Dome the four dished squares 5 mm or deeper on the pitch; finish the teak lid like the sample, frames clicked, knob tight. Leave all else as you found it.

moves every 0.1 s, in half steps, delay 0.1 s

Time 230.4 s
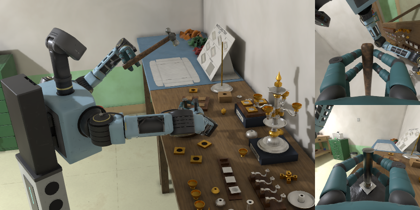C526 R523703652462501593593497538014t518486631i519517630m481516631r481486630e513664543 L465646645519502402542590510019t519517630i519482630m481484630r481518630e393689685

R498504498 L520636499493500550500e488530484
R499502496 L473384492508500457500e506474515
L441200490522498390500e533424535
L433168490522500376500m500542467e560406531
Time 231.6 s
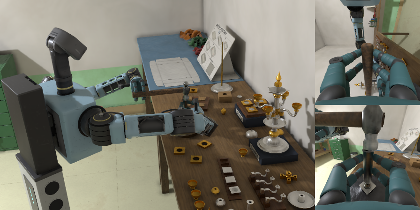C526 R523703652462501593593497538014t518486631i519517630m481516630r481485630e513663542 L471675646518501402506600502019t519517630i519482630m481486630r481521631e389697682

R498500498 L467366493510500447500e525466510
L514606500493500535500e478536487
R498502500 L556800506481500606500m501545464e454586467
L562838507479500620500e473580460
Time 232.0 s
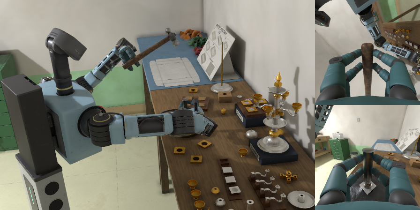C526 R523703652462501593593497538014t518486631i519517630m481516631r481486630e513664543 L465646645519502402542590510019t519517630i519482630m481484631r481518630e393689685

R498504498 L520638499491500549500e488532484
R499502496 L473384492508500457500e506474515
L441200492522500390500m501547463r500454461e534426533
R498500498 L433168490522500376500m501542466r500450459e560404531
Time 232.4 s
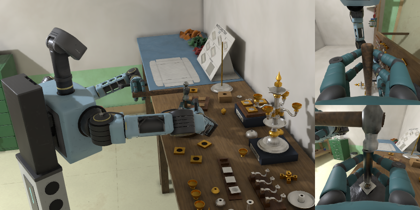C526 R523703652462501593593497538014t518486631i519517630m481516630r481485630e513663542 L471675646518501402506600502019t519517630i519482630m481486630r481520631e389697682

L467366493510500447500e525464512
L514606498493500535500e475536488
L556798506481500606500m501545464e454586469
R500502500 L561838509479500620500e473580460
